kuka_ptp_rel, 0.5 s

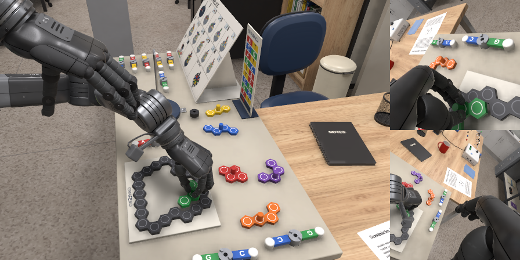R joints 130 19 -69 96 -93 109 -105, 436 -26 384, 0 0 -100, 100 0 0, 96, tips 15 -12 123, 21 106 124, 4 106 125, -13 107 122, -28 104 102. L joints 78 29 -65 91 56 -72 24, 596 76 55, 1 3 -100, -85 52 1, 6, tips 15 -35 125, 24 -55 126, 6 -58 126, -10 -41 64, -21 -40 58. Torso joints 200. Base. Camera 537 -414 647, 10 76 -64, 99 -13 0

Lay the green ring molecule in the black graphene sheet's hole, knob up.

R: PTP_REL {A1 -0.01, A2 -0.03, A3 -0.02, A4 -0.05, A5 -0.02, A6 -0.01, A7 -0.02}
L: PTP_REL {A1 -0.21, A2 0.17, A3 -0.04, A4 -0.07, A5 -0.03, A6 0.29, A7 -0.17}
L: GRIP(0.0)
